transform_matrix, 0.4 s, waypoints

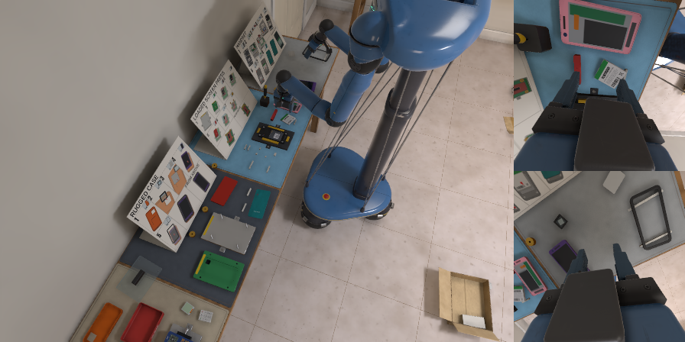R 399 -331 144, 34 -13 -93, -33 -95 1, 50. L 420 42 85, -1 -8 -100, -99 10 0, 71. Base. Camera 33 1256 1518, 22 -47 -85, -93 -37 -4
right matrix: 0.882 -0.325 0.341 0.399 -0.300 -0.946 -0.126 -0.331 0.364 0.009 -0.932 0.144; gripper: 0.050
left matrix: -0.104 -0.995 -0.006 0.420 -0.991 0.104 -0.082 0.042 0.083 -0.003 -0.997 0.085; gripper: 0.071
base: 0.000 0.000 0.000

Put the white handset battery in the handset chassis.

right matrix: 0.882 -0.325 0.341 0.399 -0.300 -0.946 -0.126 -0.331 0.363 0.009 -0.932 0.145
left matrix: -0.366 -0.910 -0.194 0.395 -0.927 0.374 -0.009 0.053 0.080 0.177 -0.981 0.038
